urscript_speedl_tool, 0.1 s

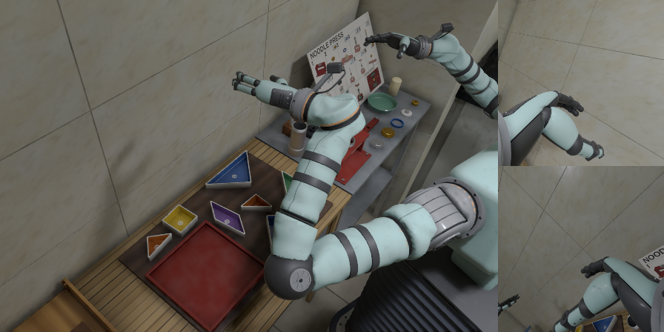R 385 583 996, -70 -6 -71, -71 0 71, 81, tips 13 -10 103, 18 89 104, 3 90 105. L 36 494 710, -32 28 91, 94 20 27, 62, tips 13 -2 105, 18 -76 106, 3 -77 105. Base. Camera 1015, 3 73 68, 100 -4 0

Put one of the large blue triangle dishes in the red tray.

speedl(in_tool([0.000, 0.000, 0.000, 0.00, 0.00, 0.00]), a=5) # right
rq_move(0) # right
set_thumb([0.000, 0.000, 0.000]) # right
set_index([0.000, 0.000, 0.000]) # right
set_middle([0.000, 0.000, 0.000]) # right
speedl(in_tool([-0.047, 0.024, 0.051, -0.68, -0.12, 0.13]), a=5) # left
rq_move(121) # left
set_thumb([0.000, -0.032, 0.000]) # left
set_index([0.000, 0.033, 0.000]) # left
set_middle([0.000, 0.035, 0.000]) # left
set_base([0.000, 0.000, 0.00])
